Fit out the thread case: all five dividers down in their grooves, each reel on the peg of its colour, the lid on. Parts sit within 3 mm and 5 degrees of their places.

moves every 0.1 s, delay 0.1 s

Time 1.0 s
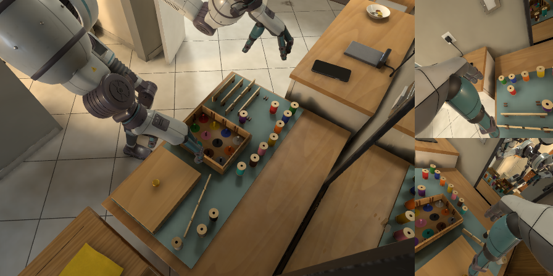C558 R473664338500600499597499475119t521487652i530630654m506630655e378526373 L549662438500600500403500525119t521513652i530370654m506370654e498686524

hold
B500500495
B500500483
B500500467
B500500451
B500500438
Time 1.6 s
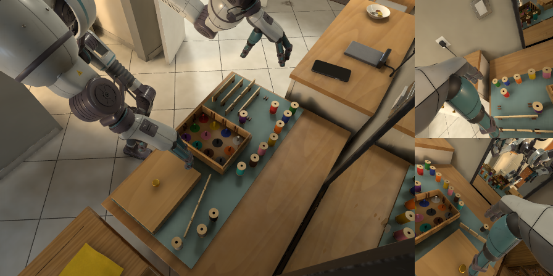C558 R464664333500600499595500470119t521487652i530630654m506630655e373526373 L546662428500600499405500531119t521513652i530370654m506370654e499686519

B500500429
B500500426
B500500428
B500500434
B500500445
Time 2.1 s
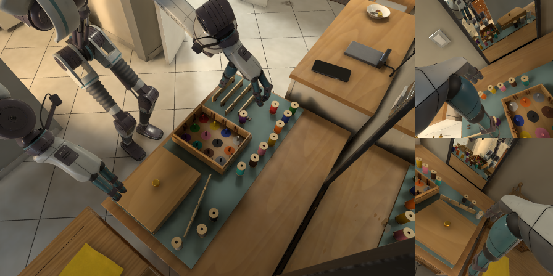C558 R419664314500600499585499447119t521487652i530630654m506630655e341526376 L521662386500600500415500553119t521513652i530370654m506370654e499686487

B500500458
B500500475
hold
hold
hold
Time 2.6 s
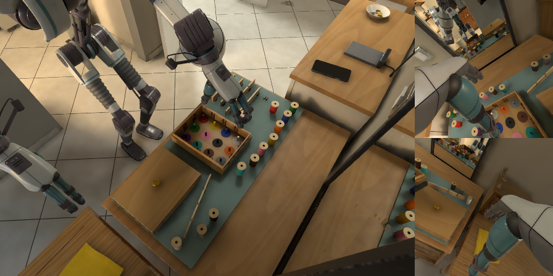C558 R399664310501600499579499439119t521486652i530630654m506630655e325526380 L508662371500600500422500562119t521513652i530370654m506370654e496686470

hold
hold
hold
hold
hold
